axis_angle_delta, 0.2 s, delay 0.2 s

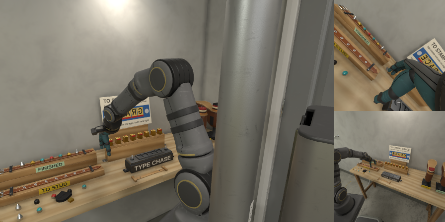R 541 -77 148, 0 0 -100, 95 -33 0, 67, tips 13 -1 105, 18 79 106, 3 79 106. Base. Camera -130 389 527, 58 -77 -26, -79 -61 2

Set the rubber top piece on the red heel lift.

position: 2.9 11.7 -4.2; rotation: 0.10 -0.19 -0.98 0.7; gripper: 6.7; thumb: 0.0 0.1 0.0; index: 0.0 0.0 0.0; middle: 0.0 0.0 0.0
base: 0.0 0.0 0.0
